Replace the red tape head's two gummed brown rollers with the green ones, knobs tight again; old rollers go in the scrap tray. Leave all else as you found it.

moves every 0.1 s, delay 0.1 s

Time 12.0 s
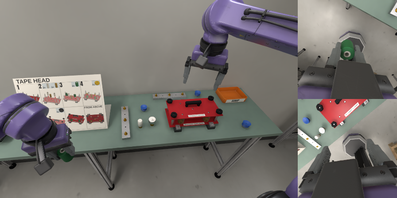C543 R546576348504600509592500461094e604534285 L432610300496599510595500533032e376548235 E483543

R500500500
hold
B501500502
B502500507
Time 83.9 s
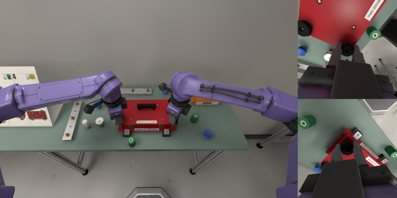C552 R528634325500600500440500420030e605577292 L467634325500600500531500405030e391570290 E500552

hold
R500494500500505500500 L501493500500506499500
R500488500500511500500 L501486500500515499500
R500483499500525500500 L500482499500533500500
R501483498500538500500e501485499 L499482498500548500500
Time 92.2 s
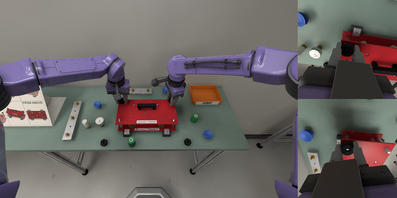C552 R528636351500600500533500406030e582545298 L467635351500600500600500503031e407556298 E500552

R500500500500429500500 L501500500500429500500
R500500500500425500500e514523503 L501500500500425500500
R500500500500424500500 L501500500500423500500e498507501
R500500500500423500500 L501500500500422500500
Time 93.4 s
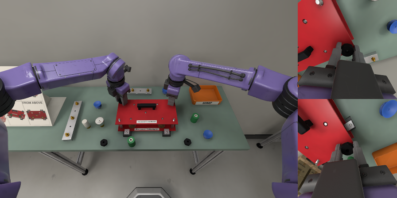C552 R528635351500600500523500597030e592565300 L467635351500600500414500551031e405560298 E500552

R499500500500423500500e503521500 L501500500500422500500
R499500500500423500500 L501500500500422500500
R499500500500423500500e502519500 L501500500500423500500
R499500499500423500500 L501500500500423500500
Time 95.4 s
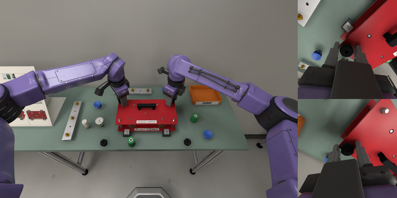C552 R528636351500600500437500423041e593584299 L467635351500600500557500418041e403569298 E500552

R500500500500523501500 L499500499500523500500
R500500500500546500500e502491500 L500500500500545500500
R500500500500563500500 L500500500500562500500
R500500500500570500500e501485501 L500499500500568500500
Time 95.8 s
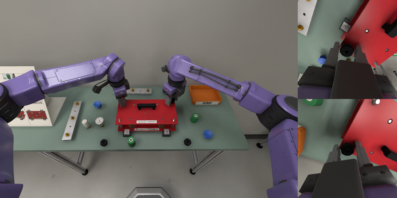C552 R528636351500600500416500446041e594582299 L467635351500600500529500404041e403568298 E500552

R500500500500572500500 L500499500500570500500
R500499500500572500500e500484501 L500500500500571500500
R500499500500572500500 L500500500500571500500
R500499500500572500500e499486501 L500500500500571500500
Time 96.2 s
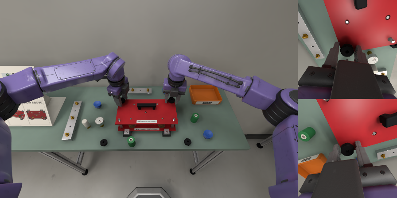C552 R528635351500600500406500535041e594575299 L467635351500600500442500419041e404565298 E500552

R500500500499573500500 L500499500500571500500
R500500500499573500500e497486501 L500499500500571500500
R500500500500573500500 L500500500500571500500
R500500500500573500500e499485499 L500500500500571500500
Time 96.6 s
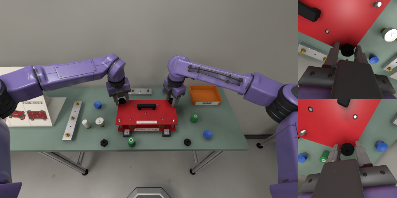C552 R528636351500600500455500589041e593572300 L467635351500600500403500477041e404563298 E500552

R500499500500572500500 L500499500500571500500
R501500499500572500500e497485500 L500500499500571500500
R501499500500572500500 L500500500500571500500
R500500499500573500500e495483500 L500500499500571500500
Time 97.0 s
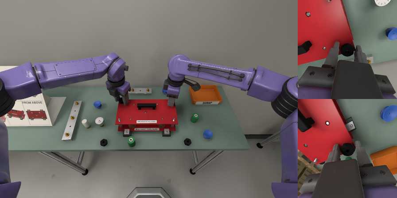C552 R528635351500600500536500593041e592566300 L467635351500600500417500556041e405560298 E500552

R500500500500573500500 L500500500500572500500
R500500500499573500500e493481499 L500500500500572500500
R500499500500573500500e493482499 L500499500499571500500
R500499500500573500500 L500500500499571500500
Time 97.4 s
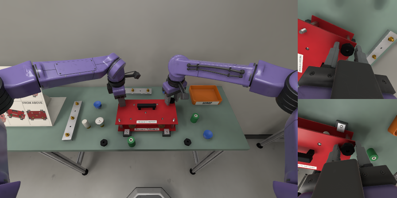C552 R528636351500600500594500535041e590559300 L467635351500600500486500599041e406559298 E500552

R500500500500572500500e492481498 L500500500500571500500
R500500500500572500500 L500500500500571499500
R500500500500572500500e490481497 L500499500500571500500
R500499500500573500500 L499499500500571500500
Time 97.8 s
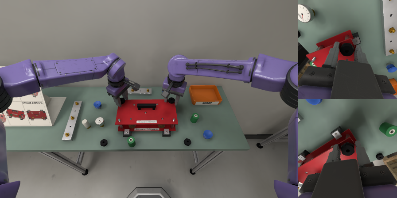C552 R528636351500600500588500453041e587553299 L467635351500600500563500578041e406557298 E500552

R500499500500573500500e487480497 L500500500500571500500
R500499500500569500500 L500500500500567500500
R500500500500549500500 L500500500500548500500
R500500500500526500460 L500500500500526500460
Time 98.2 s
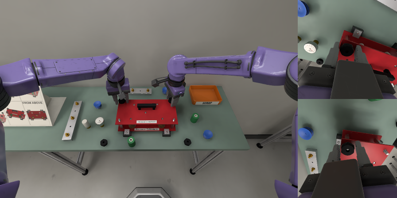C552 R528636351500600500526500403041e583546298 L467635351500600500600500509041e407556298 E500552

hold
hold
hold
R500500500501496500500 L501500500500496500500
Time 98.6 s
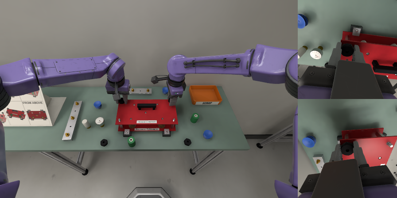C552 R528636351500600500512500401031e581544298 L467635351500600500600500495030e407556298 E500552

R500500500501475500500e509509501 L501500500500476500500
R500500500500452500500 L501500500500452500500
R500500500500434501500e517522503 L501500500500433500500
R500500500500426501500 L501500500500425500500
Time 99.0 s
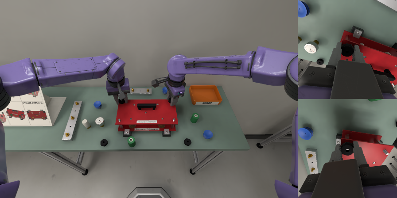C552 R528636351500600500543500410031e583546298 L467635351500600500596500527030e407556298 E500552

R500500500500423501500e516524502 L501500500500423500500
R500500500500422501500 L501500500500423500500
R500500501500423501500e512523502 L501500500500422500500
R500500501500423501500e511523502 L501500500499422500500e497508500
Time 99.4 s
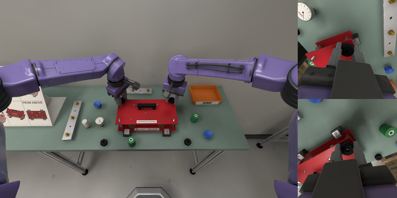C552 R528635351500600500597500476031e588553299 L467635351500600500541500591030e406557298 E500552

R499500501500423501500 L501500500500422500500
R499500501500422501500e509523501 L501500500500422500500
R499500501500422501500 L501500500500422500500
R499500501500423500500e506522501 L501500500500422500500
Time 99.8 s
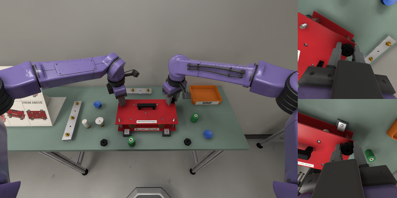C552 R528635351500600500579500561031e591560300 L467635351500600500454500589030e405559298 E500552

R499500500500423500500 L501500500500422500500
R499500500500423500500e504522501 L501500500500422500500
R499500500499422500500 L501500500500422500500
R499500500499422500500e501520501 L501500500500422500500
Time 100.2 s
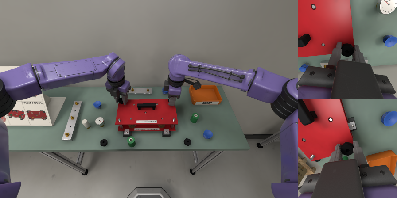C552 R528635351500600500503500600031e593567300 L467635351500600500402500520030e405561298 E500552

R499500500499423500500 L501500500500422500500
R499500499500423500500e501519500 L501500500500422500500e499505500
R499500499500423500500 L501500500500422500500e497509500
R499500499500422500500 L501500500500422500500
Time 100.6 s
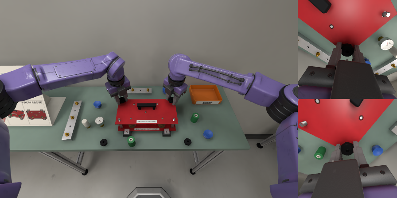C552 R528635351500600501424500565031e594572299 L467634351500600500423500436030e404563298 E500552

R499500499500422500500e499518500 L501500500500422500500
R499500499500422500500 L501500500500422500500
R499500499500423500500e499519499 L501500500500422500500
R500500499500427500500 L501500500500426500500
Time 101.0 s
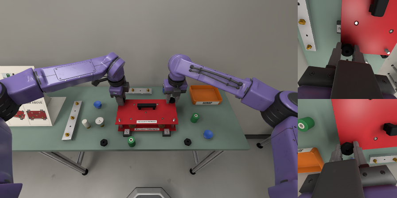C552 R528635351500600500402500481031e594578299 L467635351500600500502500400030e403566298 E500552

R500500499500447500500 L501500500500447500500
L501500500500471500500
hold
hold
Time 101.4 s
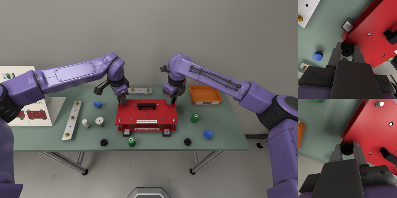C552 R528635351500600500428500431031e594582299 L467635351500600500555500416030e403568298 E500552

hold
hold
R500500499500500500510 L501500500500500500511
hold
hold
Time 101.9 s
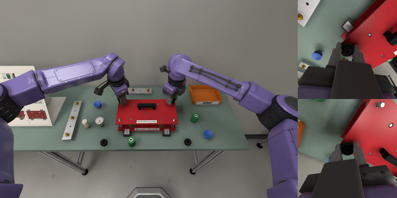C552 R528635351500600500428500430041e594582299 L467635351500600500556500417041e403569298 E500552

hold
R500499500500513500500e500500500 L499500499500513500500
R500499500500537500500 L499500499500537500500
R500500500500559500500e499489502 L500499500500558500500
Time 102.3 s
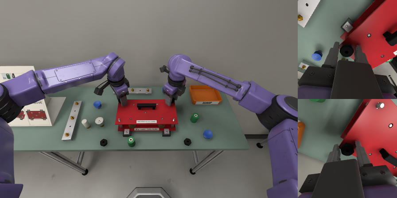C552 R528635351500600500426500432041e594582299 L467635351500600500553500415041e403568298 E500552

R500500500500572500500 L500499500500571500500
R501500500500576500500e499485502 L500500500500575500500
R501499500500577500500 L500500500500577500500
R500500500500577500500e500484501 L500500500500577500500
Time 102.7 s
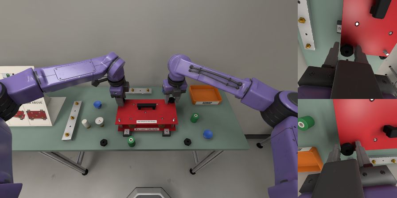C552 R528635351500600500400500500041e594578299 L467635351500600500483500401041e403566298 E500552

R500500500500577500500 L500499500500577500500
R500500499499577500500e499484500 L500499500500577500500
R500499499499577500500 L500500500500577500500
R500499500500577500500e498485500 L500500500500577499500
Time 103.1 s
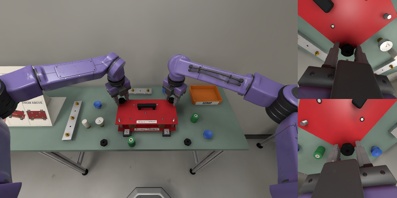C552 R528635351500600500437500578041e593572300 L467635351500600500413500451041e404563298 E500552

R500499500500577500500 L500500500500577499500
R500500500500577500500e496483500 L500500499500577500500
R500500500500577500500 L500499500500577500500
R500500500500577500500e494482500 L500499500500577500500
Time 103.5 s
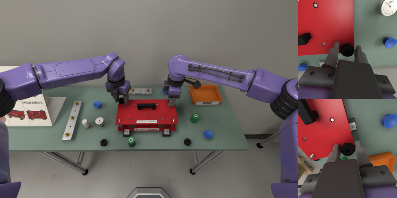C552 R528635351500600500521500598041e593566300 L467635351500600500407500538041e405561298 E500552

R500499500500577500500 L500500500500577500500
R500500500500577501500e494482499 L500500500500577500500
R500499500500577500500 L500500500500577499500
R500500499500577500500e492482499 L500500500500577500500
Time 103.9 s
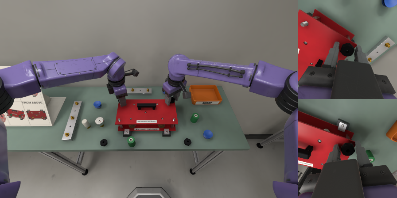C552 R528635351500600500589500545041e590559299 L467635351499600500471500596041e406558298 E500552

R500499500500577500500 L500500500500577500500
R500500500500577501500e491481498 L500499500500577500500
R500500500500577501500 L500499500500577500500
R500500500500577500500e487479497 L500500499500577500500
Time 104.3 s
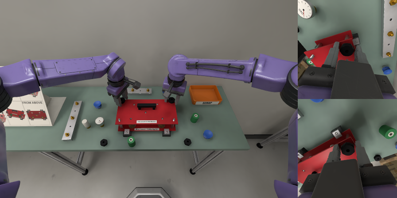C552 R528635351500600500591500458041e587553299 L467635351500600500557500582041e406557298 E500552

R500499500500577500500 L500500499500577500500
R500499500500564500500 L500500500500564500500
R500499500500540500500e492489498 L500500500500540500500
R500500500500518500460 L500500500500518500460
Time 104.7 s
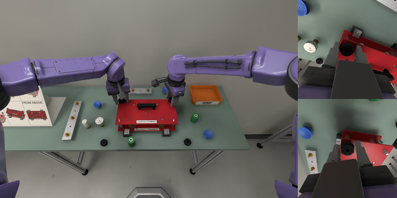C552 R528635351500600500527500404041e582545298 L467635351500600501599500510041e407556298 E500552

R501500500
hold
hold
R501500500500486500500 L501500500499486500500
